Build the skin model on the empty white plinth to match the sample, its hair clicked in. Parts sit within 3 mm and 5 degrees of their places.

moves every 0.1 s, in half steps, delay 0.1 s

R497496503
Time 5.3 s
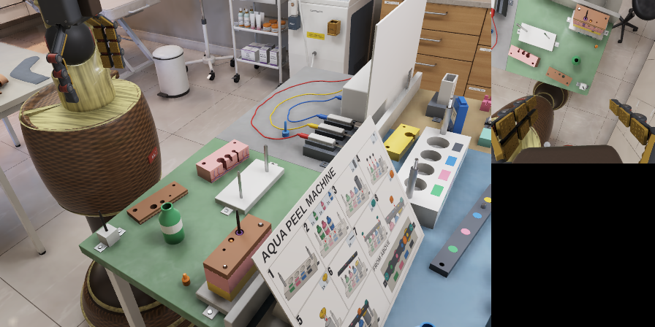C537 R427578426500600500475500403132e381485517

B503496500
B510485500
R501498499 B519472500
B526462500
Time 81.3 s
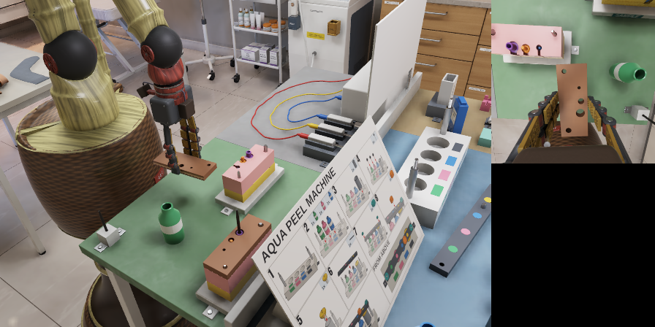C537 R455642450500600500451500413055e403492490

R548480507500576497500
R548482507501576499500
R549482505501576499500
R552486505500576500500
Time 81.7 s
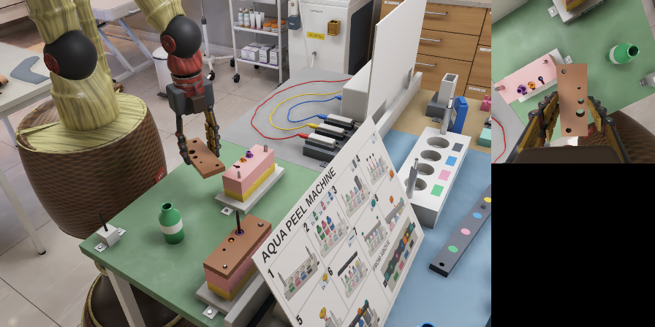C537 R467638452500600499410500457055e407492490

R555486506500576500500
R559490507501576499500
R563492509500574497500
R565500510499568499500
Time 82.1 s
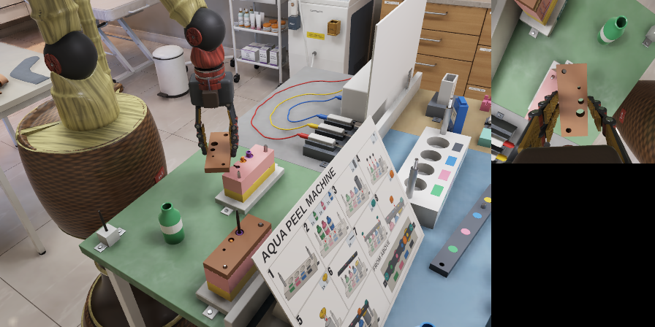C537 R479636453499600500401499510055e413493489

R562504510499560499500
R549508508500546497500
R534506506500530497500
R515502505501514499500
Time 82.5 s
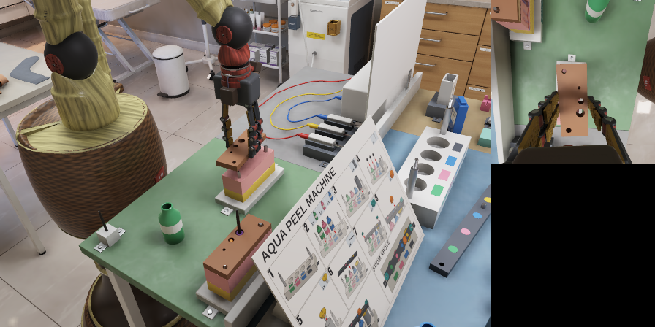C537 R492637455499600499414500551055e422497487

hold
hold
hold
R499498499
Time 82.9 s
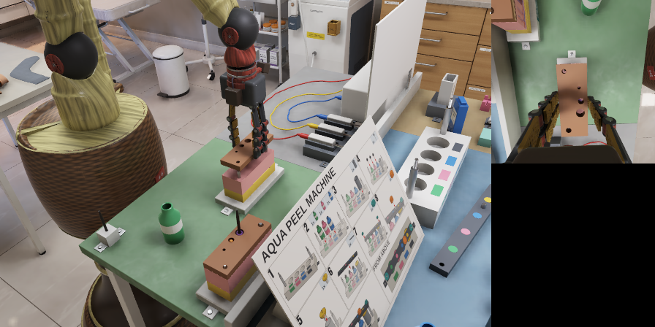C537 R494637456500600500417500556055e424497487

R499502499500502500500
R499506499
R499508499499502499500
R499508499
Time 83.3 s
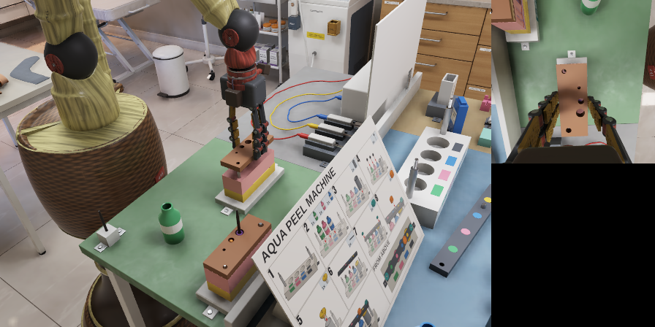C537 R494638456500600500418500557055e424498487

R497508500
R497508500500500500500
R497508500
R497508500
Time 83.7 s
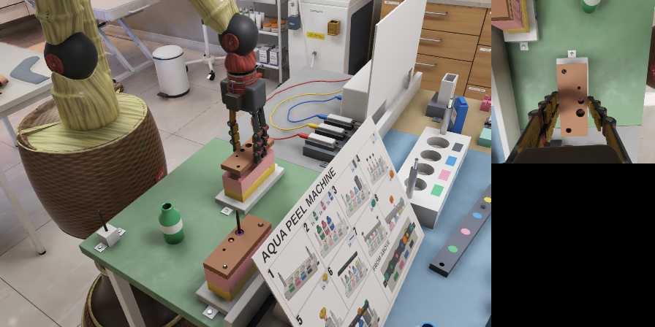C537 R495641455500600500418500557055e426499486

R497508500
R497508500
R497508500
R497508500
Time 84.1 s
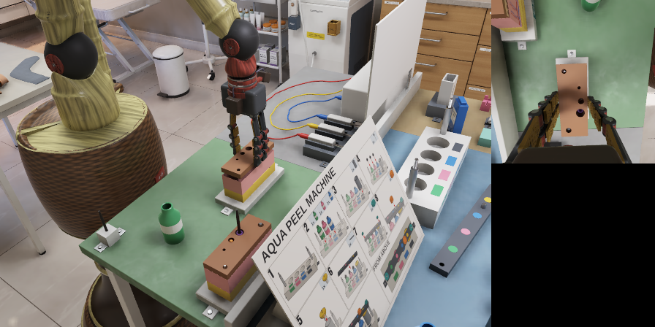C537 R494643455500600500418500557055e427499486

R497508500
R497506500
hold
R497500500
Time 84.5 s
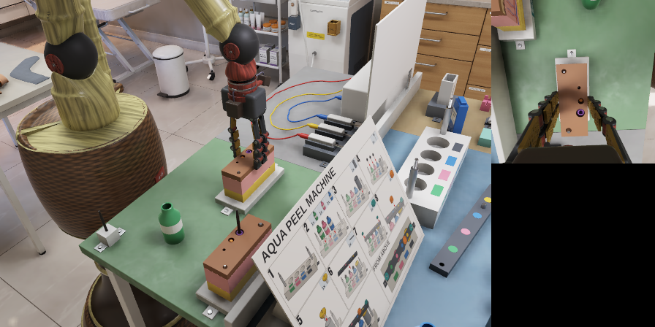C537 R494645455500600499418501557055e428500485

hold
hold
R497496500500500500500
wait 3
R497498500500500500510
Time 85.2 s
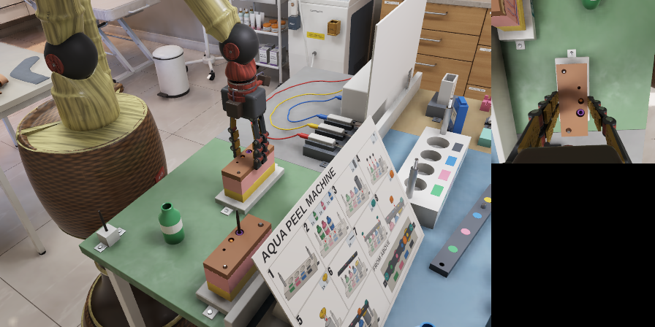C537 R494645455500600499418501557055e428500485

R497498500500500500509
hold
hold
hold
hold
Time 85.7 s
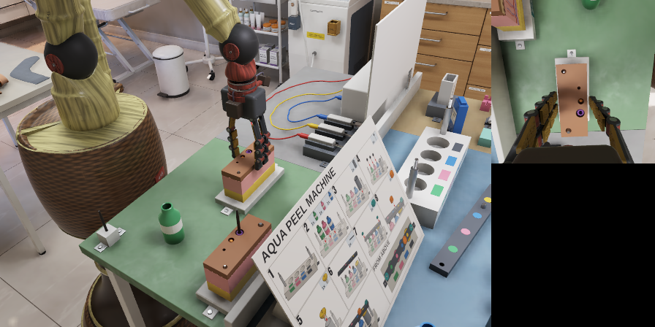C537 R494645455500600499418501557064e428500485

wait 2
R500484500
R496474498500500500485
R479470492
R455474485500500500470
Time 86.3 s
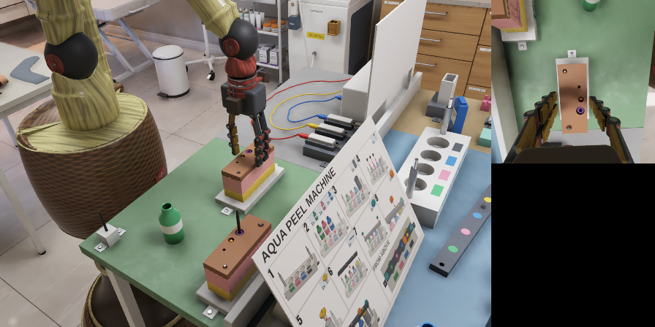C537 R494643455500600499418501557064e427499486

R431472474
R413470464501500501460
R402474458501500501465
R401482454
